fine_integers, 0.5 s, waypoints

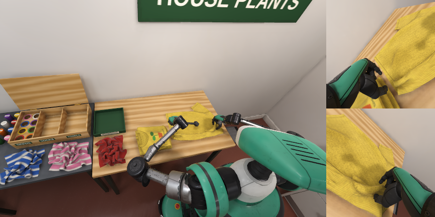R 472 -200 36, -10 0 -100, 99 6 -10, 20, tips 15 22 124, 16 71 125, 6 44 74, -10 40 66, -21 39 59. L 489 139 88, -4 9 -100, -97 22 6, 22, tips 15 -22 124, 15 -73 126, 6 -43 74, -10 -40 66, -21 -40 59. Base. Camera -17 449 971, 60 -24 -76, -25 -96 10
47161,-20049,3586,-21024,-22363,1038,2025,1519,2226,12419,1571,7139,12534,599,4361,7435,-983,4032,6569,-2092,3939,5949,48895,13919,8831,-19392,24410,1520,2151,1520,-2164,12433,1540,-7315,12568,608,-4315,7388,-977,-4019,6594,-2144,-3955,5907,0,0,0

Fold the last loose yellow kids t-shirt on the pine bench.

63202,-18775,13623,-21259,-23231,-196,2166,1516,2228,12420,1510,7095,12539,593,4352,7434,-991,4026,6554,-2062,3943,5954,60304,13650,13372,-20737,23497,-28,2132,1507,-2177,12437,1538,-7195,12568,606,-4357,7394,-982,-4018,6606,-2119,-3959,5850,-4,-10,-2
